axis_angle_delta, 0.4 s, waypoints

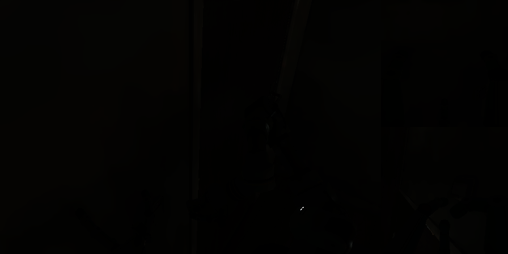R 375 -31 1243, 58 34 -74, 81 -29 51, 10, tips 0 1 146, 17 10 108, -16 9 108. L 446 191 1454, 89 -46 -7, -42 -86 30, 142, tips 0 82 147, 71 -41 147, -71 -41 147. Camera 73 483 2131, 39 -63 -68, -85 -53 0

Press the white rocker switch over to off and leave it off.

right position: -0.3 -0.2 0.2; rotation: -0.20 0.98 -0.06 0.6; gripper: 1.0; thumb: 0.0 -0.2 0.1; index: 0.0 0.0 0.0; middle: -0.1 0.0 0.1
left position: 0.1 0.0 0.0
